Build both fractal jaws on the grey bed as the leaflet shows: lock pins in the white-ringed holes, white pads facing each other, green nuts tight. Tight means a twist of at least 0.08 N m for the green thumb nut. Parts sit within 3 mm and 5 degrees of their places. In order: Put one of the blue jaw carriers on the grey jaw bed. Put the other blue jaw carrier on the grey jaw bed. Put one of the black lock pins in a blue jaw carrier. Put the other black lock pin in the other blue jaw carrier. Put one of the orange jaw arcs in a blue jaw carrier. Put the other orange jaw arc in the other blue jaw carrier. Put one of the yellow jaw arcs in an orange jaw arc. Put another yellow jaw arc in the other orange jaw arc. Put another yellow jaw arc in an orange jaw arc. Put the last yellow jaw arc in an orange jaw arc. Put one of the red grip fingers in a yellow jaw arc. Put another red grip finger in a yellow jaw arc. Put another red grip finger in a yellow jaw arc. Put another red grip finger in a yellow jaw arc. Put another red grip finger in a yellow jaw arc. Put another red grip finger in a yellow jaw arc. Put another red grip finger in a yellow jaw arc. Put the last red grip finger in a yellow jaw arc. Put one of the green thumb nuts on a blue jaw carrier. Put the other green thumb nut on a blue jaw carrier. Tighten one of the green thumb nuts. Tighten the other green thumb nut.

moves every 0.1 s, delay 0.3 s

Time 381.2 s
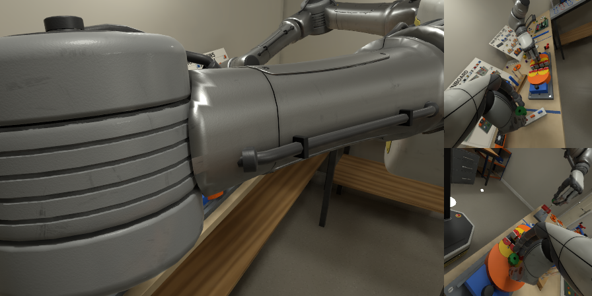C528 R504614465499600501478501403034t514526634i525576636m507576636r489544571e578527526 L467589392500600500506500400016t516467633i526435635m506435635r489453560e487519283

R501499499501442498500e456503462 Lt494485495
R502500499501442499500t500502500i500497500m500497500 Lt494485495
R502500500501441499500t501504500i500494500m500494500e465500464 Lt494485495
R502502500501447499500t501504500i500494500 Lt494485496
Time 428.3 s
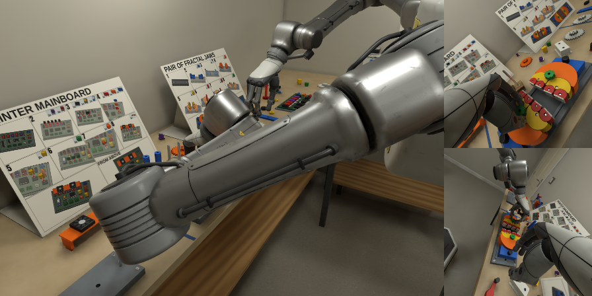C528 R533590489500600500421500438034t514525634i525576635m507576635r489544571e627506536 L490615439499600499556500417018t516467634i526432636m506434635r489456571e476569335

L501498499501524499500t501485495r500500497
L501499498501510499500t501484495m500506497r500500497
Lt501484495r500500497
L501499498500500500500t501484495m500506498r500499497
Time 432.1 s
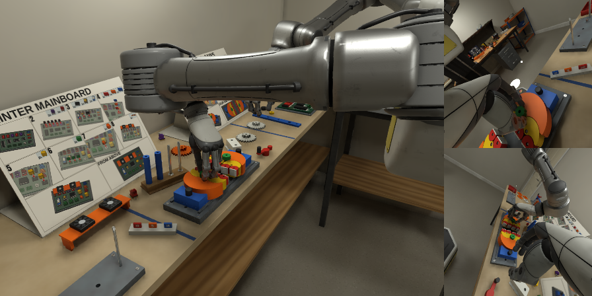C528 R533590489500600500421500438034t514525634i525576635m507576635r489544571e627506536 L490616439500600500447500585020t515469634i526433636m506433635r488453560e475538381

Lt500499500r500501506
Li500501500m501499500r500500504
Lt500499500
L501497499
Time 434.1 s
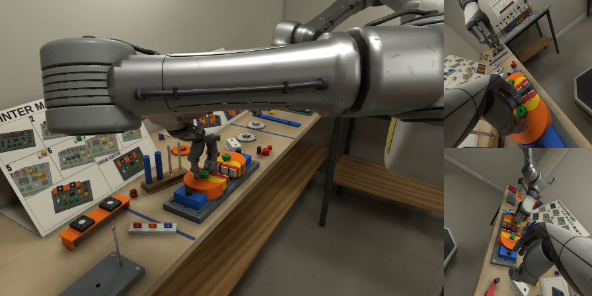C528 R533590489500600500421500438034t514525634i525576635m507576635r489544571e627506536 L490614439500600498452498413034t514474634i526425635m507424635r489456571e466529339

L500499500502446501500
L501499500501446501500t500498500i500501500m500502500
L501501500500446501500t501495500i500504500m500505500e516546530
L501502500500451502500
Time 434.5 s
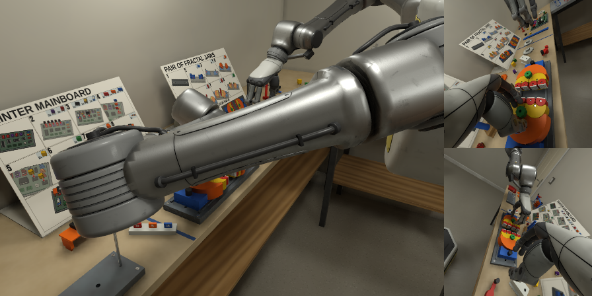C528 R533590488500600500421500438034t514525634i525576635m507576635r489544571e627505536 L490614439501600499516499401034t514474634i526425635m507424635r489456571e471552328

L501502500500471502500t501496500i500504500m500505500
L501501500500490502500t501496500i500504500m500505500
Li500504500m500505500
L500500498500505501500t500499500i500504500m500505500
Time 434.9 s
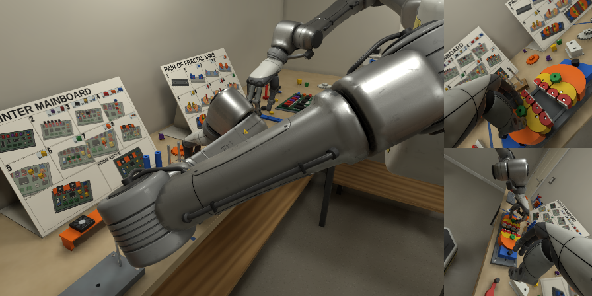C528 R533590489500600500421500438034t514525634i525576635m507576635r489544571e627506536 L490615439501600500576499436025t515470634i526428635m507429635r489456571e478572337

L500500499500522500500t500502500i500504500m499500500e491482483
L501500499500538500500t501492498i499503499m499504498r500500499
L501499498500543500500t502479494i498508497m499509496r500500497
L501499498501541500500t503470488i498514494m499514493
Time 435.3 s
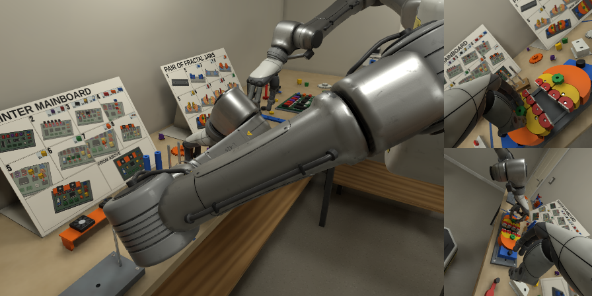C528 R533590489500600500421500438034t514525634i525576635m507576635r489544571e627505536 L490615439500600500575500433020t515468634i526432635m507433636r489456571e479574339

L501498499501540499500t503471488i498516494m500515493r500500497
L501498499500539499500t503471488i498517494m500515493r500500497e486455496
L501498499500539499500t502472489r500500497
L501499499501539499500t502472488r500500497
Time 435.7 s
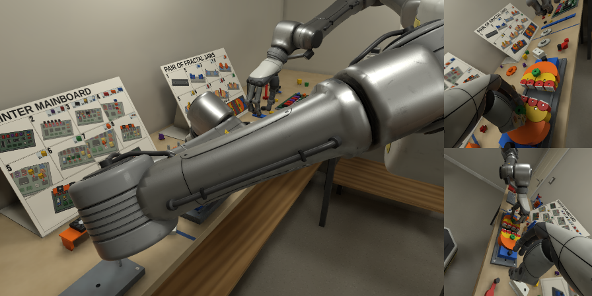C528 R533590488500600500421500438034t514525634i525576635m507576635r489544571e627506536 L490616439499600499525500403015t516464633i526433635m506434635r489456569e474561329

L501499499501538499500t502472488i496515494r500499497
L500499499500537499500t502472488i496514495r500499497e493461530
L500498499500537499500t502472489r500499497
L501498499500538499500t502472489
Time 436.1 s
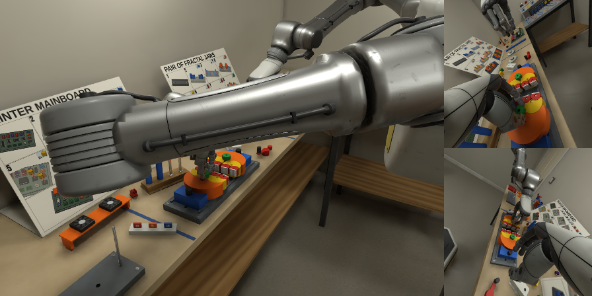C528 R533590489500600500421500438034t514525634i525576635m507576635r489544571e627505536 L490616439499600500469499405014t516464633i527434635m506434634r489456565e468542331

L502499499500538500500t502472488i497516494r500499498
L502498499499534500500t502472488
L502498499499520499500t502472488r500499499
Lt502472488
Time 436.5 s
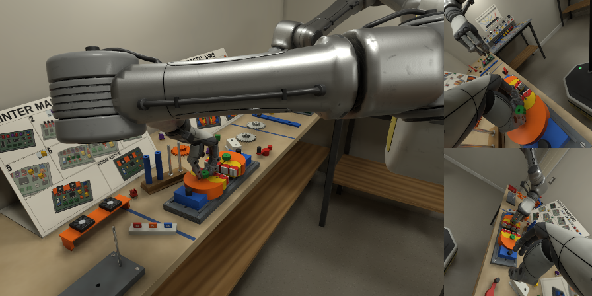C528 R533590489500600500421500438034t514525634i525576635m507576635r489544571e627505536 L490616439500600501425500434014t516464633i525433635m506434635r489455561e466533341

Lt502472488
L502499499500501500500t501472488
Lt501472488
Lt501472488
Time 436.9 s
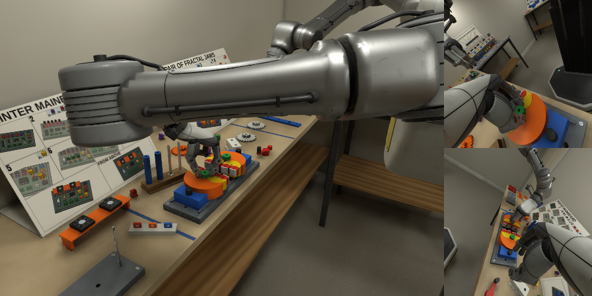C528 R533590489500600500421500438034t514525634i525576635m507576635r489544571e627505536 L490616439501600500411501454014t516464633i525433635m506434635r489454560e467536348

L501499499500503500500t501472488
L501499499500511501500t501472488
L501499499500520501500t501472488e502503521
L501500499499528500500t501472489
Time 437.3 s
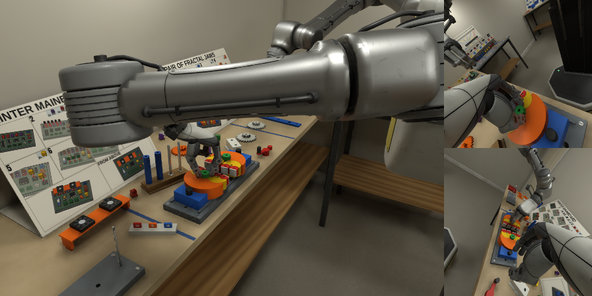C528 R533590489500600500421500438034t514525634i525576635m507576635r489544571e627505536 L490616439500600500411501455014t516464633i525433635m506435635r489454560e467536348

L501500499499529500500t500472489
L501499498500518500500t500472489
L501499498500507500500t500472488i498516494m500514494
Lt500471488
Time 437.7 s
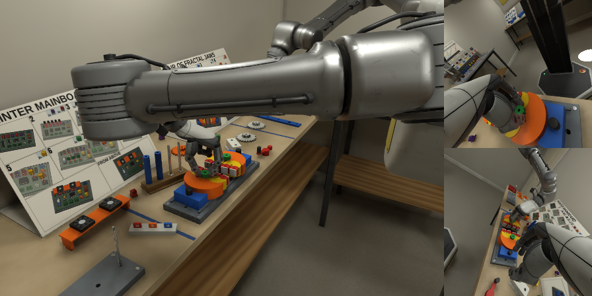C528 R533590489500600500421500438034t514525634i525576635m507576635r489544571e627506536 L490616439500600500401500485014t516464633i525433635m506435634r489454560e468537355

Lt500471488
L501500498499504500500t500472488
L501500498500514500500t500472488
L501500498500524500500t500472488e506502524
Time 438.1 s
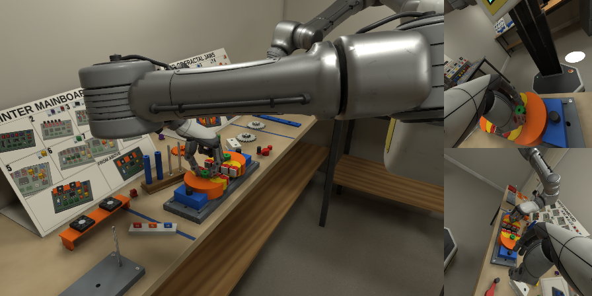C528 R533590489500600500421500438034t514525634i525576635m507576635r489544571e627505536 L490615439500600500400500495014t516464633i525433635m505436635r489454560e468538359

L501500498500529501500t499472488
L501500498499527501500t499472488m501511494
L501500497499516501500t499472489i497518494m501508496
Lt499472489
